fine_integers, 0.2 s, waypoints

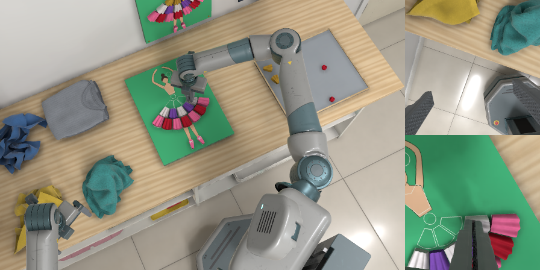R 616 -332 845, 0 0 -100, -94 -35 0, 3. L 560 324 1104, 0 0 -100, 0 -100 0, 128. Base. Camera 118 228 2479, 21 -27 -94, -81 -59 -1
61577,-33246,84478,25765,-17938,9,324,56002,32374,110390,31410,18,-25,12800,0,0,0

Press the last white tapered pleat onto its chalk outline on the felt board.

61571,-33326,85573,25772,-17948,9,655,56051,32339,110387,31414,17,-18,12800,5,5,-1
